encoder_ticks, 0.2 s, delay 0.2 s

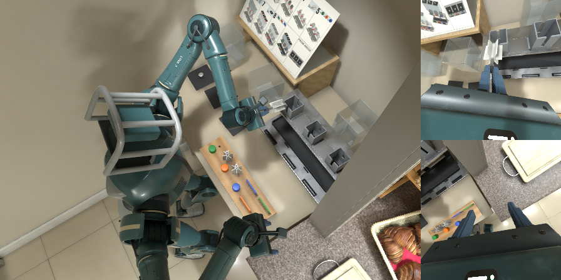R joints 146 62 -119 125 -77 78 49, 409 -238 332, 42 6 -90, 17 -99 1, 72. L joints 139 32 -129 130 -101 89 98, 429 229 271, 53 50 -69, 31 -87 -38, 7. Torso joints 360. Base. Camera 342 -406 1392, -9 42 -90, 99 -1 -11
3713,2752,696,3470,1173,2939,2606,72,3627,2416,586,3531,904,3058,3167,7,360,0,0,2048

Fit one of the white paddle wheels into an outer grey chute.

3713,2752,696,3469,1174,2940,2605,72,3592,2467,583,3524,735,3065,3293,0,360,0,0,2048
